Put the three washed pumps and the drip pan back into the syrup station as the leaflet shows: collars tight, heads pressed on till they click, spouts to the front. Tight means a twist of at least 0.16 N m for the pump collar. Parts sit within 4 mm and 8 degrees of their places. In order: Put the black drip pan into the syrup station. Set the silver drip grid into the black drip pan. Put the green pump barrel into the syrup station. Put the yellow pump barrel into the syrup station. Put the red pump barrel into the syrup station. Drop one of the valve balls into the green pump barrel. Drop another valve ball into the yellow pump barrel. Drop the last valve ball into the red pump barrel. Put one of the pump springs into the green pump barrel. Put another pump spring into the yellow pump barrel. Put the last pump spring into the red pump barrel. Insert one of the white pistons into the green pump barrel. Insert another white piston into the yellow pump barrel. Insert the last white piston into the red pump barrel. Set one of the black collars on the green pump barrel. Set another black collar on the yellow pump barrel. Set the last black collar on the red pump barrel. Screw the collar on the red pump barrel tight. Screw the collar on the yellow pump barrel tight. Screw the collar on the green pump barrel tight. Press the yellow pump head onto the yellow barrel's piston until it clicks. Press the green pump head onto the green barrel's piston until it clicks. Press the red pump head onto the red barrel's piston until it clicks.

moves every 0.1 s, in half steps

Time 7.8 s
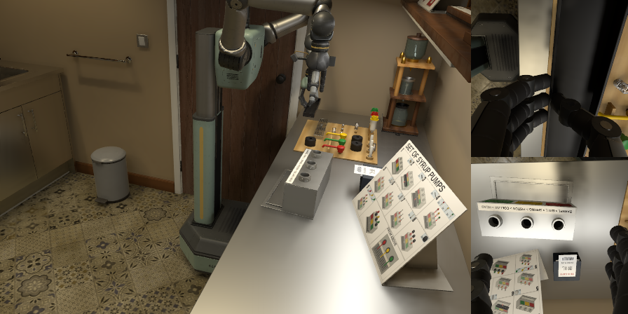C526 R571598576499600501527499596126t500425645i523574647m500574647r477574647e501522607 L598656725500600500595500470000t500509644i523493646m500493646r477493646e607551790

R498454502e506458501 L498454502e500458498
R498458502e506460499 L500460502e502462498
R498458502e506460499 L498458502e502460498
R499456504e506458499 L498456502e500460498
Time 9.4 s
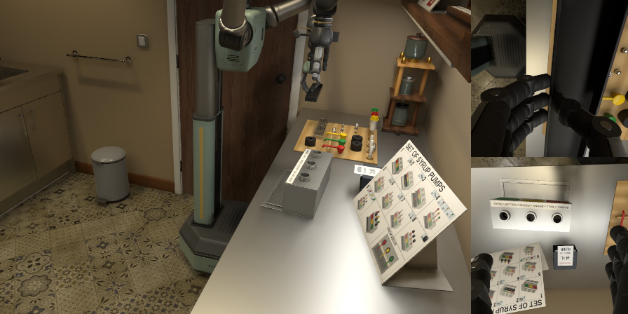C526 R571580576499600501527500596126t500425645i523574647m500574647r477574647e501501606 L598638724500600500595500470000t500509644i523493646m500493646r477493646e607530789

B503484493
B504476489
B504468485
B505460482
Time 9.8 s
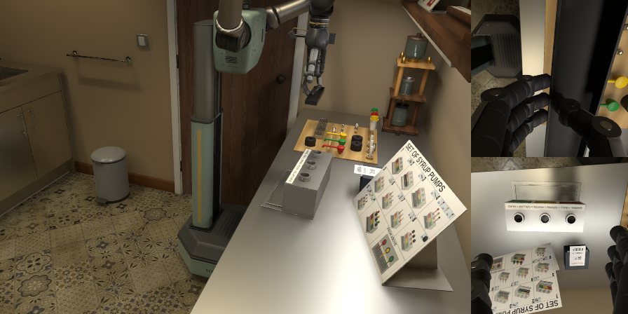C526 R564579562499600500531500595126t500425645i523574647m500574647r477574647e496501596 L597638709500600499594500466000t500509644i523493646m500493646r477493646e608530775

B506455480
B506450478
B506446476
B507443474
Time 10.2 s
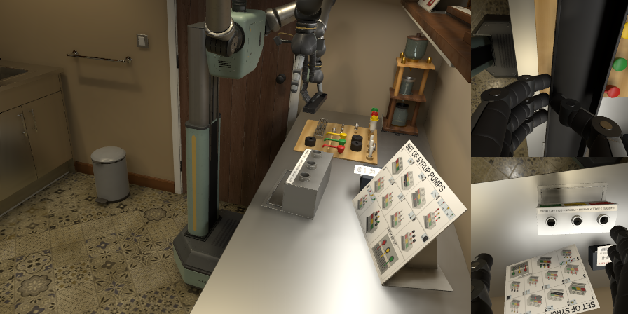C526 R548580534499600501537500593126t500425645i523574647m500574647r477574647e483501574 L592638679500600500591500460000t500509644i523493646m500493646r477493646e607530746

B507439472
B507437471
B508436471
B508437472
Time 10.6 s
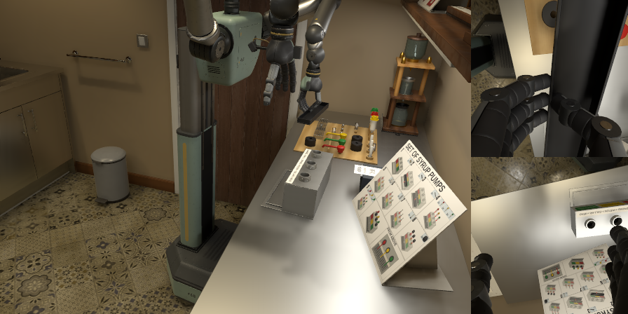C526 R526580503500600501545499589126t500425645i523574647m500574647r477574647e466501549 L582638643500600500588500452000t500509644i523493646m500493646r477493646e604530710

B508438472
B507442474
B507444475
B506449477
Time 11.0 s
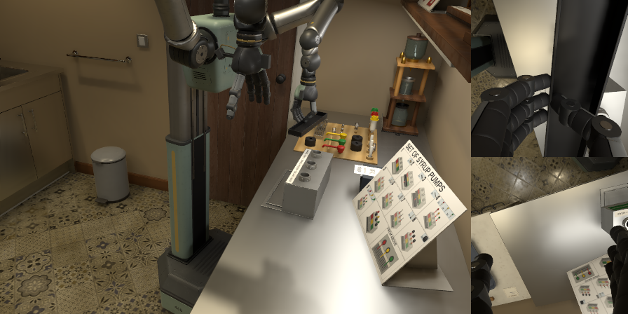C526 R504580475500600501552499585126t500425645i523574647m500574647r477574647e447501526 L571638611500600500583500445000t500509644i523493646m500493646r477493646e598530675

B506453479
B505460481
B504465484
B503473488
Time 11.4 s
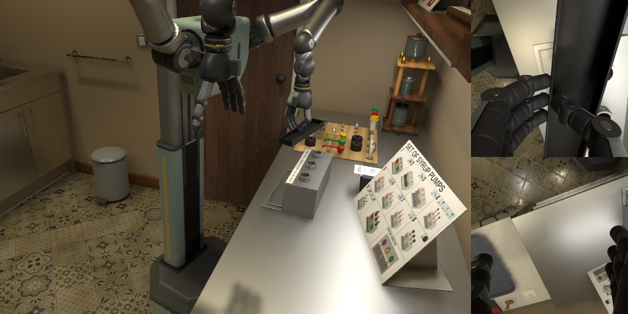C526 R488580458500600501557499582126t500425645i523574647m500574647r477574647e433501511 L562638590500600500580500440000t500509644i523493646m500493646r477493646e592530651

B503480491
B502489494
B501496498
hold
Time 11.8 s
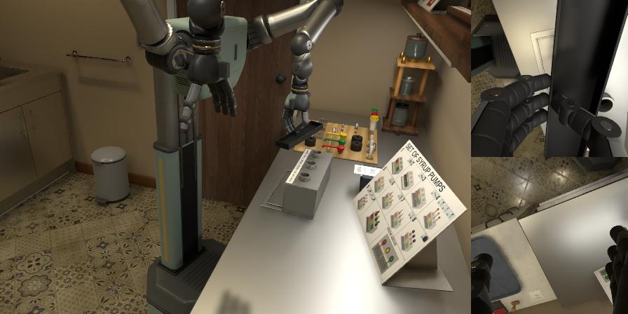C526 R484580454500600501558499582126t500425645i523574647m500574647r477574647e428501507 L560638585500600500580500439000t500509644i523493646m500493646r477493646e590530643

hold
hold
hold
hold
